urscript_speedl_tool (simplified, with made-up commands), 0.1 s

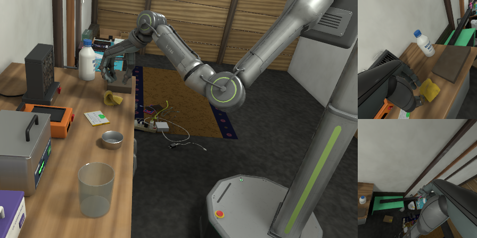R 52 -360 1466, 0 100 0, -87 0 50, 114, tips 18 -13 147, 25 124 148, 5 125 149, -15 125 145, -33 123 122. L -139 464 1035, 3 100 -5, 94 -5 -33, 25, tips 18 -34 148, 25 -77 149, 5 -77 149, -15 -78 145, -33 -80 130. Camera 1365, 8 50 86, 99 -17 0

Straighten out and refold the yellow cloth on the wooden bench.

right: speedl(in_tool([0.000, 0.000, 0.000, 0.00, 0.00, 0.00]), a=5)
right: rq_move(0)
right: set_thumb([0.000, 0.000, 0.000])
right: set_index([0.000, 0.000, 0.000])
right: set_middle([0.000, 0.000, 0.000])
right: set_ring([0.000, 0.000, 0.000])
right: set_little([0.000, 0.000, 0.000])
left: speedl(in_tool([-0.053, 0.013, 0.011, 0.14, 0.11, -0.56]), a=5)
left: rq_move(199)
left: set_thumb([0.000, 0.000, 0.000])
left: set_index([0.000, 0.000, 0.000])
left: set_middle([0.000, 0.000, 0.000])
left: set_ring([0.000, 0.000, 0.000])
left: set_little([0.000, 0.000, 0.000])
